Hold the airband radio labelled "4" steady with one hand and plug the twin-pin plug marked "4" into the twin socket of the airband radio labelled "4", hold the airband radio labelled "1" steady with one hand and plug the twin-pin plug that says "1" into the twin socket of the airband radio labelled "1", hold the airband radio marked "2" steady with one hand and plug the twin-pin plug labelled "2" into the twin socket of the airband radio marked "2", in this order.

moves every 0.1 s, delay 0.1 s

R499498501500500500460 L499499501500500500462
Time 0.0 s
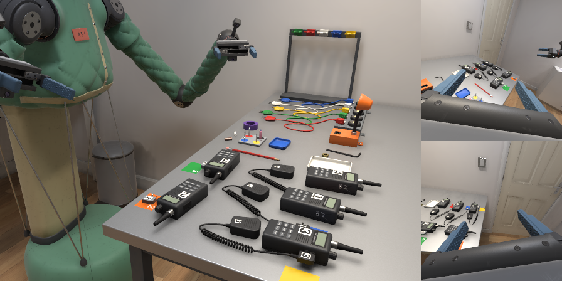C522 R429538401587523456465465413110e310623457 L522545549510510401400501490110e464617687

R508499505502495499460 L501499497500499500500
R523501512506488497460 L503500491501498501500
R537502520511480494460 L506502484503496502500
R545500526514475492460 L509503480504495503500
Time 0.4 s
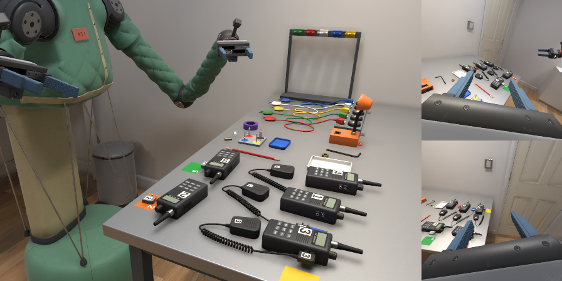C522 R435539403592523467474471408071e311623455 L523546546511511401401500488072e465617685

R546494528516472490475 L510503478504495503500
R544488530516471488500 L509503478504495503500
R539482529516473487500 L509503479504494502500
R535477527517474485500e553508495 L509503479504494502500
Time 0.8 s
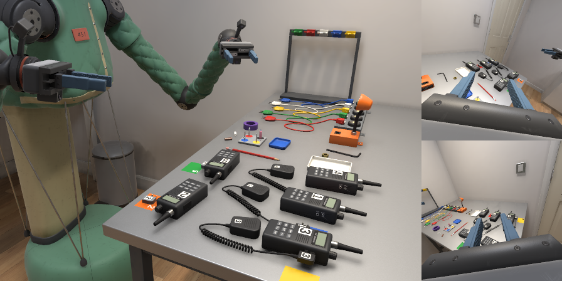C522 R452537413599514504505492400039e322622449 L527548538517517403402497482072e470617677

R532471522518475484500e562510499 L509503478504494502500
R530467517519476483500e567510504 L509503478504494503500
R528462511521478483500e572508507 L509504478504494503500
R527460505523480483500e576508512 L509504478503494503500
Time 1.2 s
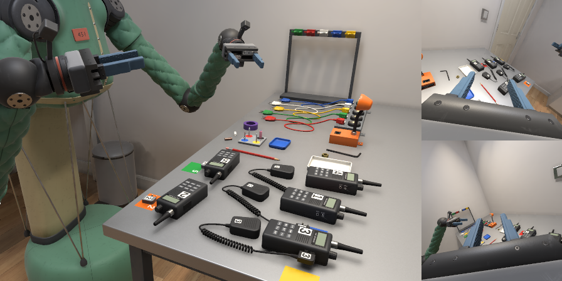C522 R468525422589483541544513411039e345626448 L532550527525524406404495473072e474617666

R528459496524483483500e579505516 L509504478503494502500
R530458488526485484500e581501519 L509504478504494502500
R533459480528488486500 L509504477504494502500
R536463473529491488500 L509504478503494503500
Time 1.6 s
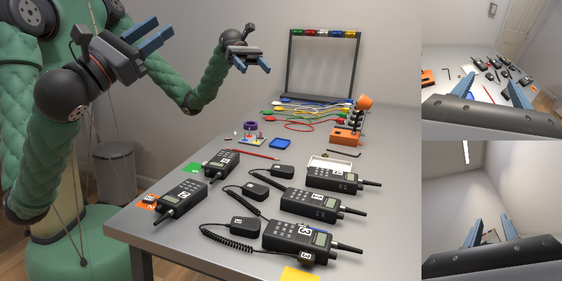C522 R480509418570447548568529432039e375627453 L536552517532530410407493464072e476617654

R539471469528494492500 L508504479503494503500
R542478467528496496500 L508504479504494502500
R545485466527498500500e544487513 L508505478504494502500
R548492467526500503500 L508505478503494502500
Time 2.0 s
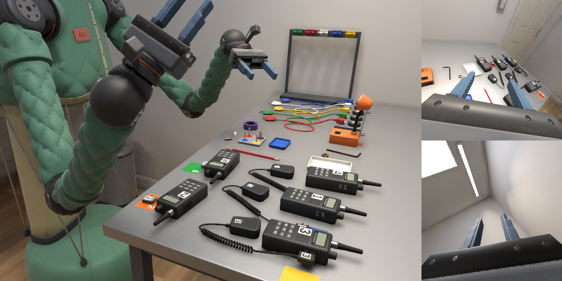C522 R495499407560427532577542451039e401624460 L540555508537535414410492457072e478616643

R550498469524501505500 L509505479503494502500
R552504471523502508500 L509505479503494502500
R554510473522502510500 L509505478503493502500
R553515477520502512500 L508506479503493502500
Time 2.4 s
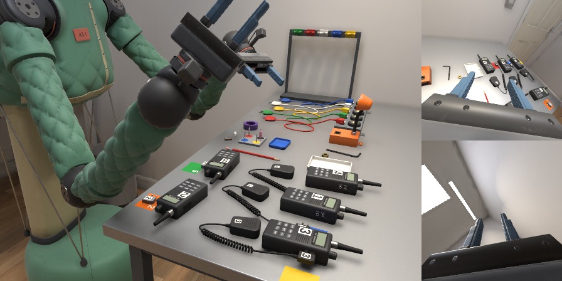C522 R519499392566425503573563472039e412618461 L544558498544541420415491449072e479614632

R548517483517502513500e491486471 L507504481503494502500
R538516488514503512500e484485465 L506504485503495502500
R533516492511503511500e479481460 L505503487502496501500
R528514494509502510500e472472449 L505503489501497501500
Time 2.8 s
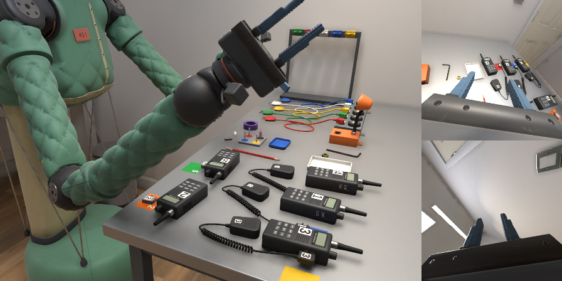C522 R539506385576437485562578487039e410613450 L547561490549545425419491441072e480613622

R521512496507501509500e466464443 L503501492501497501500
R515508499505501507500 L502501494
R513508499504501506500 L502501495501498500500
R512509499504501507500 L503501495501498500500
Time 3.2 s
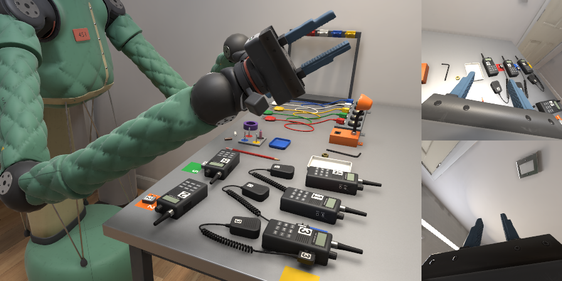C522 R548511383582447478553584495039e395598426 L549562486551547428422491439072e480612618

R513510500504501507500 L503501495501498501500
R513509500504500507500 L502501495501498501500
R522515502506500509500 L503502492501497501500
R529522501508501513500e511455480 L505504487501496501500
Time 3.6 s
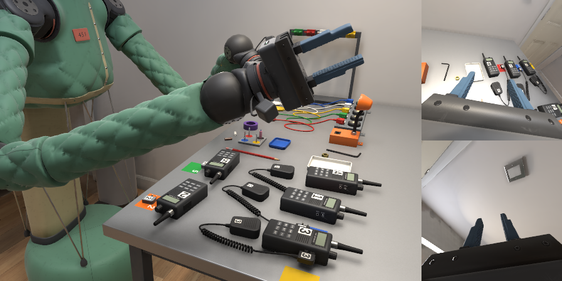C522 R554516382586456474545589501039e387579410 L550563483553549430424491436072e480611615

R534530502510502517500e518455484 L507505483502495501500e506489483
R534535504510501520500e523461491 L507506483503495501500e520479495
R535538508510501522500e528465496 L508506483503494501500e530469503
R533542512510501523500e530470500 L507507484502494502500e531466504
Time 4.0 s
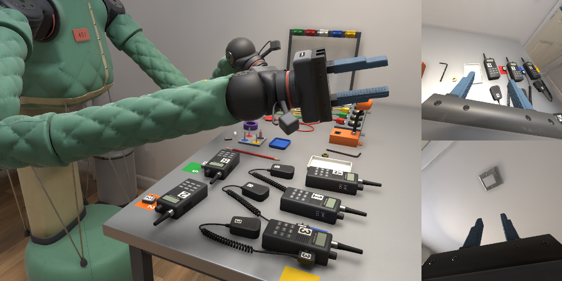C522 R569530383593482468523596513039e391562403 L553566476557552436428492431072e483606610

R531545516510501524500e533471503 L507507483502494502500e529465499
R526548518509501527500e534467503 L508508482502494502500e525465494
R522551522508501530500 L508509480503494501500e522465489
R515553526508501532500 L507510481503494501500e518467485
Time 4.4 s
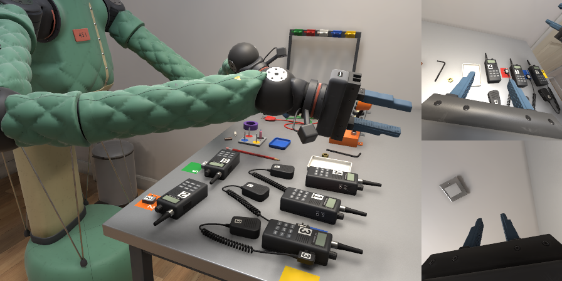C522 R581550388592519466490596525039e402549403 L557571467561555443435493424072e495593611

R510554529507501533500 L507511482503494502500e514470482
R502550530506501533500 L507511482502494502500e511473479
R497549534505501535500 L507511481502493502500e508474476
R489543533503501535500 L507513483503493501500e504478475
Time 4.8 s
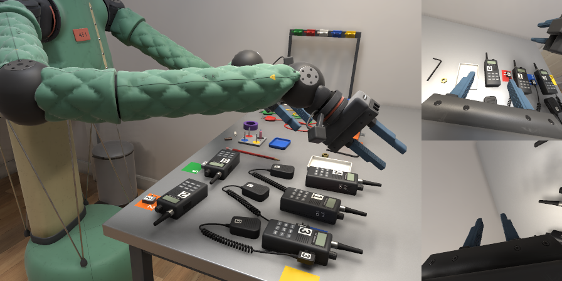C522 R585572399573560468449579534039e416538406 L560576459564559451443494418072e502580606

R483538533502501535500 L507514484503494501500e502480474
R478532533501501535500 L506515485503494501500e500482473
R475527534500501535500 L505516486502493501500e498484473
R474521535499500535500 L504518488502493501500e496486473
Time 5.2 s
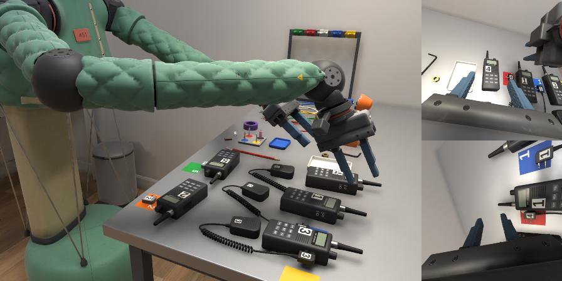C522 R579587411541586470421550536039e430534414 L563582453567561459450497414072e503572598

R472518536499500535500 L504520490502493501500e494489473
R477513527502502528500 L503518493502494501500e496488477
R485509513506505519500e531502529 L500517496502495501500e498486482
R491504499506507509500 L500511500e501486488
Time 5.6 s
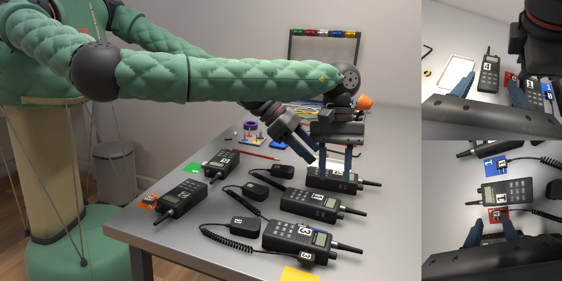C522 R568596424495596471407506537039e444532425 L565592448570563468459499409072e503567590

R496498495503505503500 L499506500501498500500e500488490
R498497495501503500500 Le500491491
R499496498 L499499501e500492492
Le500494493
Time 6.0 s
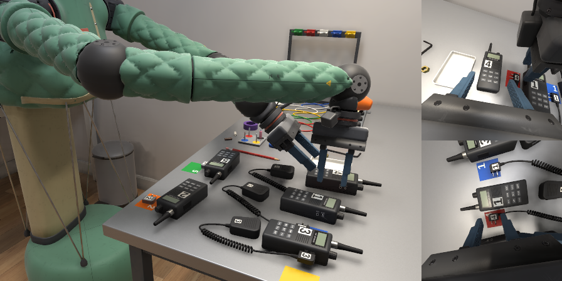C522 R567596422488596476410500543039e446531427 L565595447571564471462500408072e504561588

hold
L499498501
hold
R499498501
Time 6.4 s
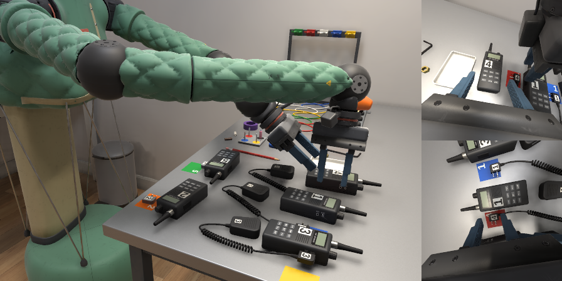C522 R567596422489596476410500543039e446531427 L566595447571564471462500408072e505559589

hold
hold
R499497502 L499496503
R499496502
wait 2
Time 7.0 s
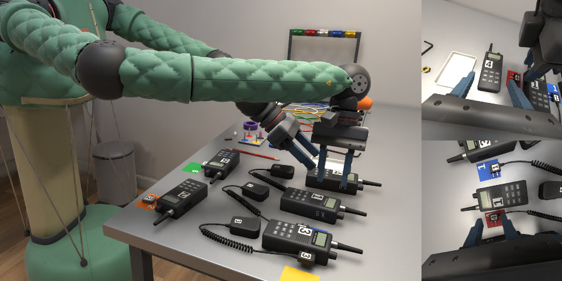C522 R567596422489596476410500543039e446531427 L565594448571564471462500408072e506559589

hold
R498506502500501500500 L501505500e498494490
R498514502 L504512499e499489488
R498521501501501500500 L507516498e499487486
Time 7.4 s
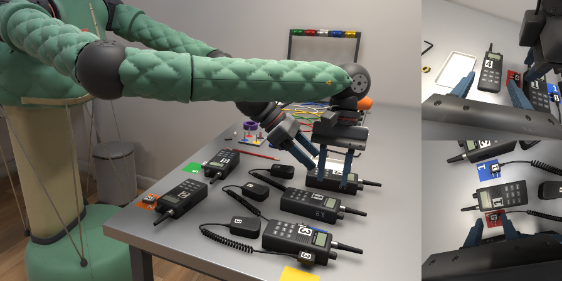C522 R567596422489596476410500544039e446531427 L566595448571564471462500408072e506558589

R498522500 L507518499500499501500e497490486
R498517500500501500500 L505513500e497491487
R499509502 L500508501e497494489
R499504502 L499503501e497494490
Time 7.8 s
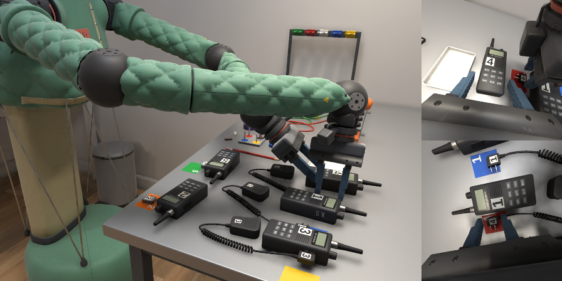C522 R566606422488597477411499545039e446536428 L569603447571564472463500407072e507553587

R499502502 L499501501e497494490
Le497494490
L499499501
Le496498491
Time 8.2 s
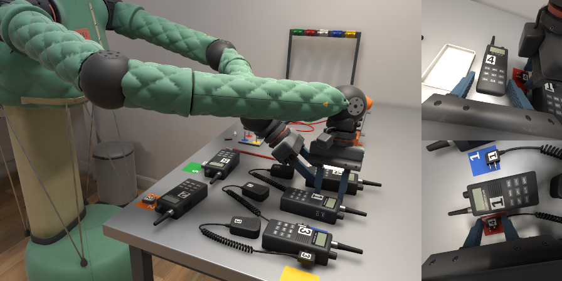C522 R566608422488597477411499545039e446537428 L569605447571564471463500407072e508549586

hold
hold
hold
R499498501500500500461 L499498501500500500460
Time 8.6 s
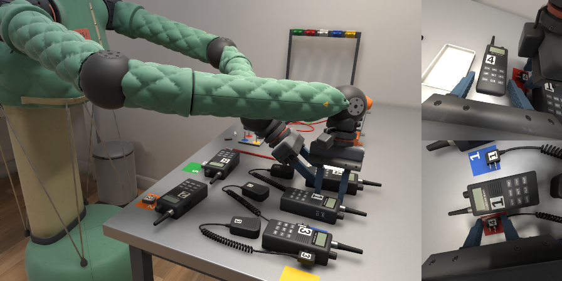C522 R566608422488597477411500545039e446536428 L569604447571564471463500407072e508547586

L499498501500500500460
L499498501500500500460
L499498502500500500460
R499497501 L499498502500500500490
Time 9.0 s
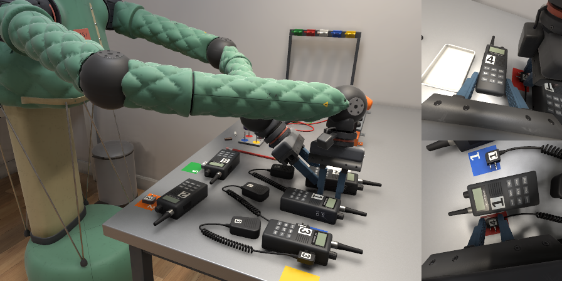C522 R566608422488597477411499545027e446537428 L569604447571565472463500407058e508547586

R499493501 L499498502500500500490
R500489502 L499498501500500500490
R507489506500498499500
R514492510500496500500
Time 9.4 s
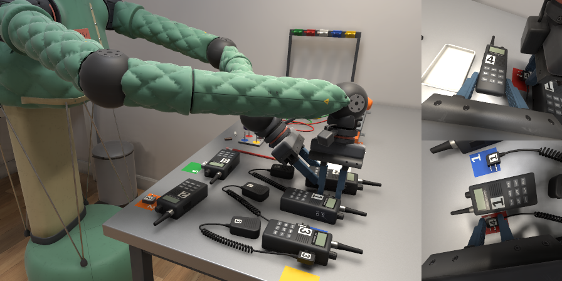C522 R567605422488597477411500545027e446536428 L569604447571565471463500407058e508547586

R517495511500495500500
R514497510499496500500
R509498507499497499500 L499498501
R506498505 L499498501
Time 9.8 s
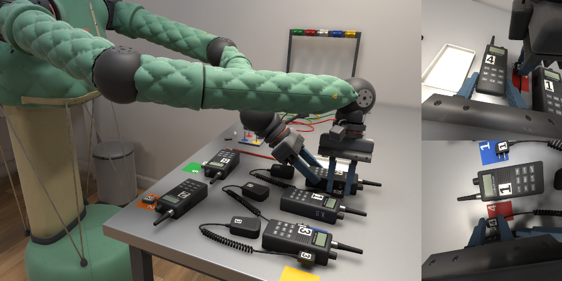C522 R573604426489597476408500540027e451535433 L569604447571565472463500407058e508547586

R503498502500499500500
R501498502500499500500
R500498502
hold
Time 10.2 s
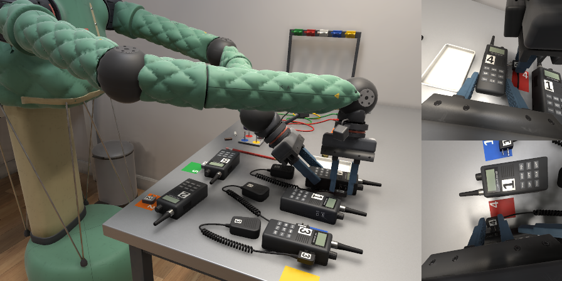C522 R575604426490597476407500538027e453535435 L569604447571565472463500407058e508547586

hold
R499498502
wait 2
R499498502505500498500 Le496499490
R499498502510500497500
R499499501512501496500 Le497494490
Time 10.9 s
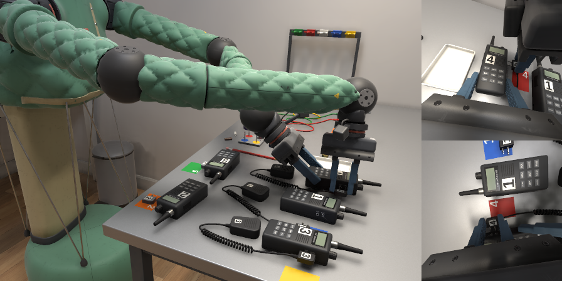C522 R575604427491597478407500538027e453535434 L569604447571565471462500407058e508546586

R499499501511501496500
R499498502507501497500 Le496497491
R500498503
R501498505
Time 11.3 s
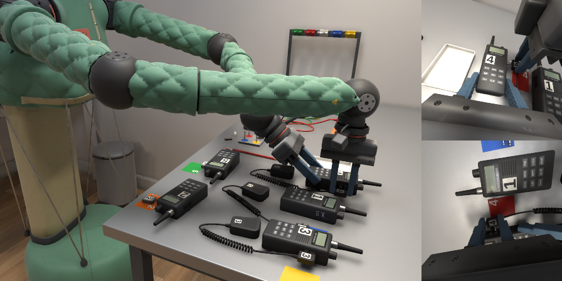C522 R575605427496600493408499539027e450538432 L569604447571565471463500407058e509543585

R500498505
R500497505
R500498505 L498498500500501500500
R501498506 L498498499500502500500
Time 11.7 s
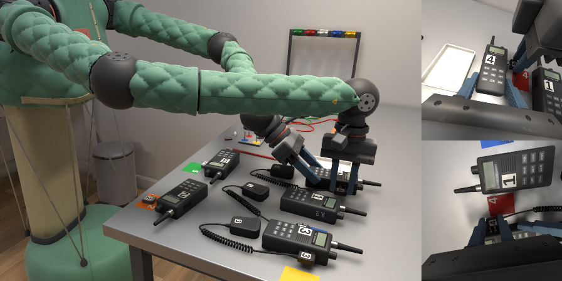C522 R575605428496600493408499539027e450538432 L569604447571565472463500407058e509542585

R501498506501500499500 L498498498500503500500
R501498506 L497498498
R500498505 L497498498
R500498504 L498498499
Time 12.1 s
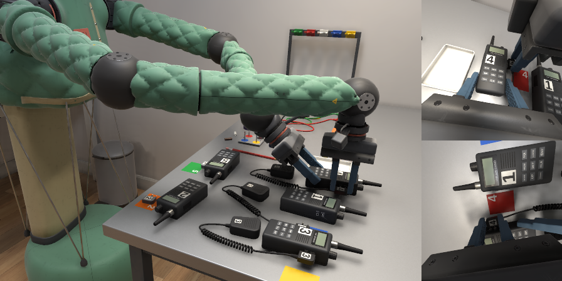C522 R576605429496600493408499539027e450538433 L569604446571565471462500408058e509542585

R499498503500499500500 L499498501499500500500
L499498502
R499498502
hold
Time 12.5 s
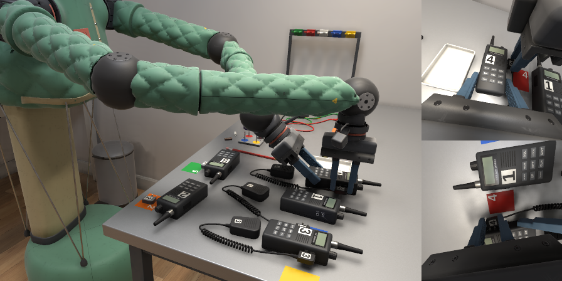C522 R576605429496600493408500539027e450538433 L568604447571565472463500407058e509543585

L499498501500500500500
hold
hold
R499498501500500500510
R499498501500500500509
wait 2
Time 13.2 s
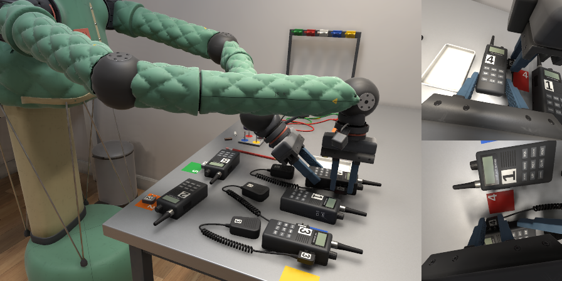C522 R576605429496600493408499538030e450538433 L568604447571565471462500407058e509543585

R498497501
R496495495
R495493489
R498496488500500499500
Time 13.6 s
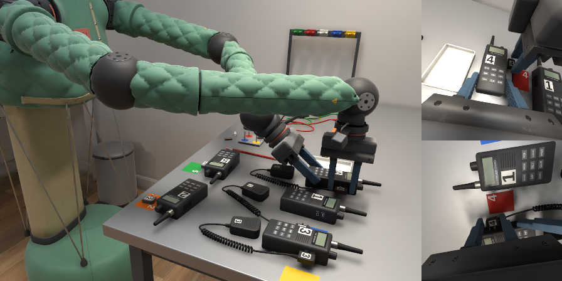C522 R576605429496600493408499538036e450538432 L568604447571565471462500407058e509543585

R504501492
R510504495
R513503498
R509501501
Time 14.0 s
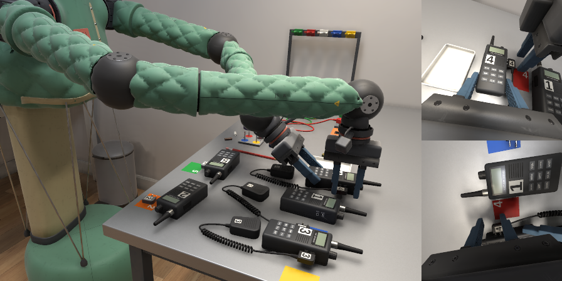C522 R577605424497600493408500538036e451538434 L568604447571565471462500407058e509543586

R503499503 L499498499500502500500
R500498503 L497498497500503500500
R500498505501500499500 L496498495500504500500
R501498507 L495498494500505500500
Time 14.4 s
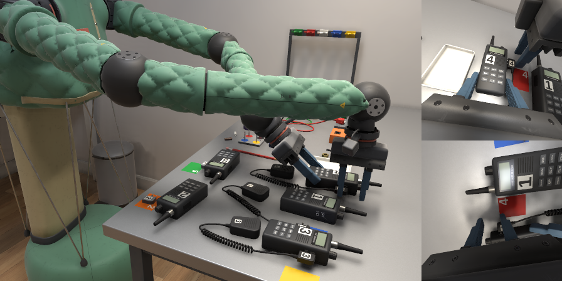C522 R580606424497600493408500538036e454538437 L569604446570565471461500408058e509542585

R502498509 L495498493499506500500
R503498510 L495498493
R503498512 L494498493499506500500
R502498512502500499500e514501516
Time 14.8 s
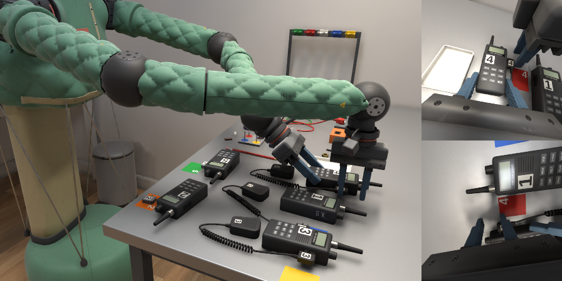C522 R580606424497600493408500538035e454538437 L569604446571565471461501408058e509542585

hold
R501498509 L495499496498504501500
R500498507501500500500 L496498498498502501500
R499498505500501500500 L498498501499500500500
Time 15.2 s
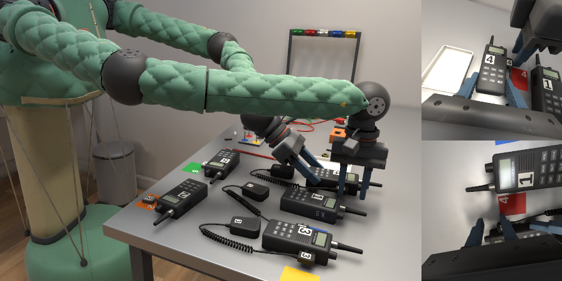C522 R580606425497600493407500538035e455537437 L568604446570565471461501408058e509542585

R499498503500501500500 L499498503500499500500
R498498501 L500498503
R498497500 L500498503
L500498503500499500500
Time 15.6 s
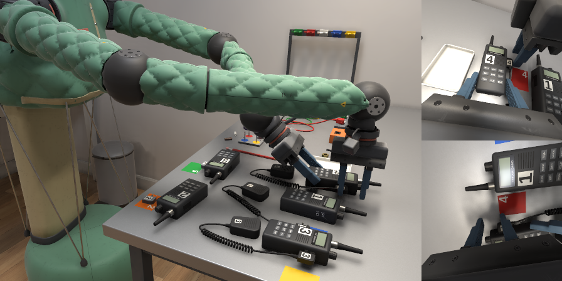C522 R580606425497600493407500538036e455537437 L568604446571565471462500408058e509543585

hold
hold
R498498501500500500503 L499498501500500500514
hold
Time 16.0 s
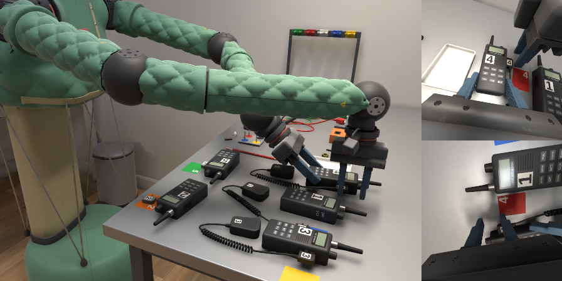C522 R580606425497600493408500538036e455537437 L569604447571565472463500407058e509543585

hold
hold
R499496501 L499497501
R499488501 L499490501
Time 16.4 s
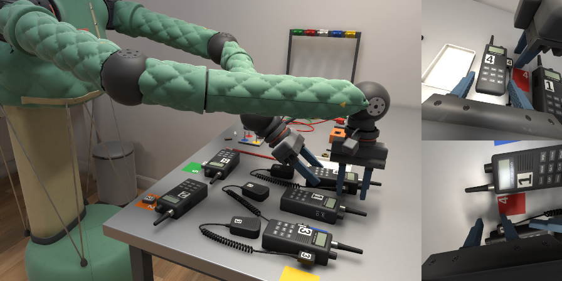C522 R580606425497600493408500538039e454537437 L569604447571565472463500407072e509543585

R498478501499500500500 L499482501
R493467497498500500500 L497472500
R486461491497501501500 L494466496500502500500
R474463480496502502500 L485465485500503500500
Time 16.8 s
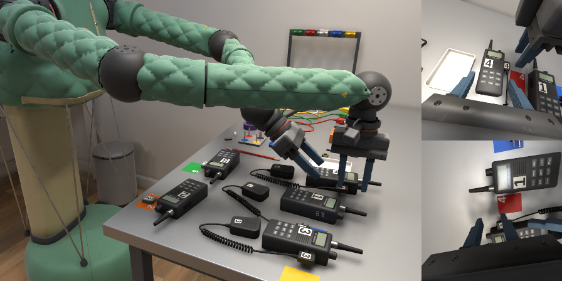C522 R579599424497600492407500538039e453534435 L568599446571565472463500407072e510540586

R464472472496502502500e482490479 L477472475500503500500e489491475
R456485466495502503500e474494475 L470481467499504499500e485495467
R454492464495501503500e471497475 L468489466500504499500
R455500465495501503500 L467498466500504500500
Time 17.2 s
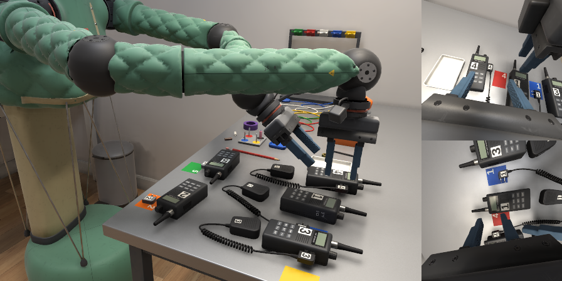C522 R566588413494599486409500540039e441528422 L560587437570564468458500409072e508534580

R458506467495502503500 L470505468499503500500
R465514474496502502500 L476512474499503500500
R474518482496501502500 L482516482500503500500
R485517490 L490514491
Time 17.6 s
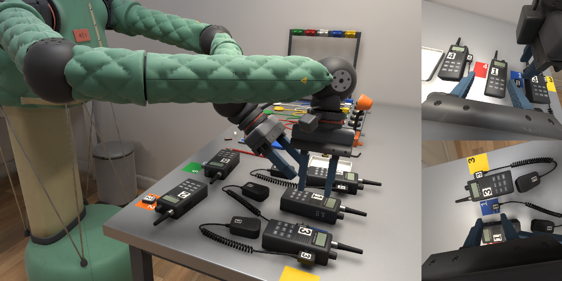C522 R549590400491597479409500542039e427529411 L548590424568564465454500411072e502536569

R492511496498501501500 L494510497
R497504500 L498504500
R499501502 L499501502
hold
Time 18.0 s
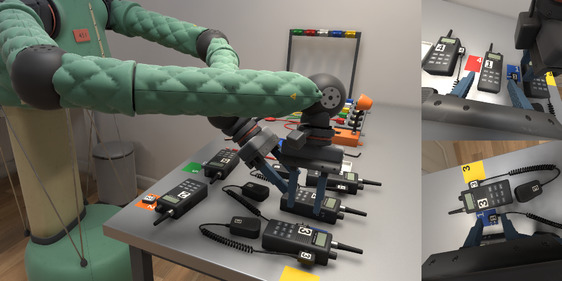C522 R545596396489597477410500543039e424531410 L545595420567564464452500412072e499539566

R500498501 L499499502
R499498501
hold
hold
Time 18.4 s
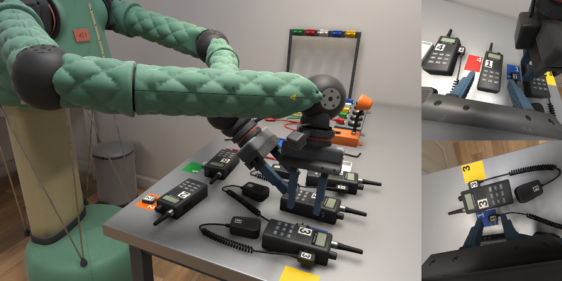C522 R545597396489597477410500543039e424531410 L545595421567564464453500412072e499539566

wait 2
L500498502
hold
L499498502
hold
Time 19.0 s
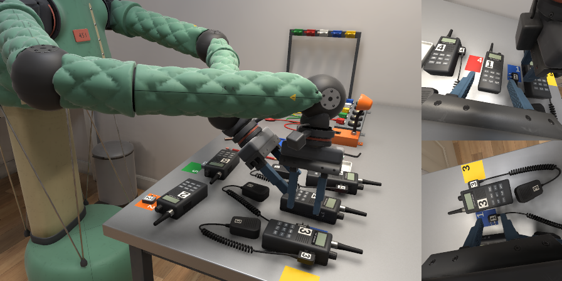C522 R545597396489597477410500543039e424531410 L546595421567564464453500412072e499539566

hold
R500505502 L502504500500501500500
R500513501 L504511498
R500520501 L506517497
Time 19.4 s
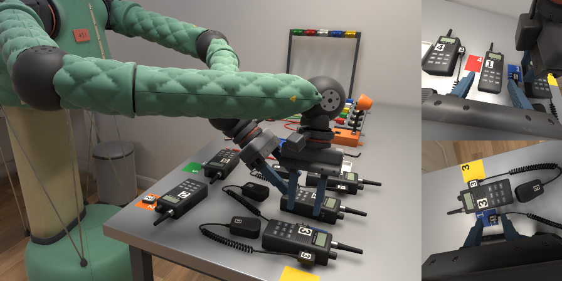C522 R545597396489597477410500543039e424532410 L546596421567564463452500412072e499539566

R500521501e512511510 L505517497
R500515501 L503513499499500500500
R499508501 L500507501
R498504501 L499504502
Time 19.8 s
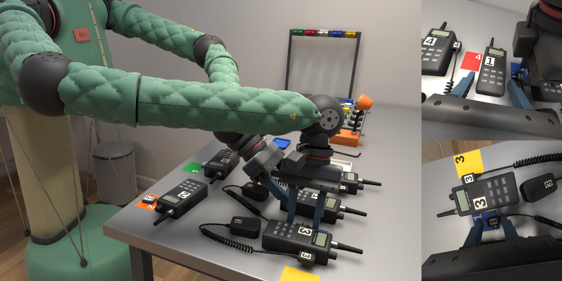C522 R546606396489597477410500543039e425534411 L548604419567564463452500412072e496543564

R499501501 L499501501
hold
hold
hold
hold
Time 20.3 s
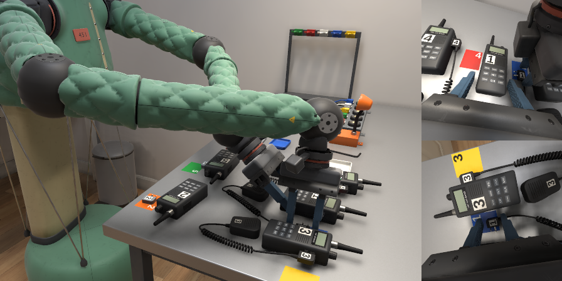C522 R545608396489597477410500543039e425535411 L548605419567564463452500412072e496544564

hold
R499498501500499500461 L499498502500500500460
R499499501 L499498502500500500460
L499498501500500500460
L499498501500500500490
R499497501 L499498501500500500490
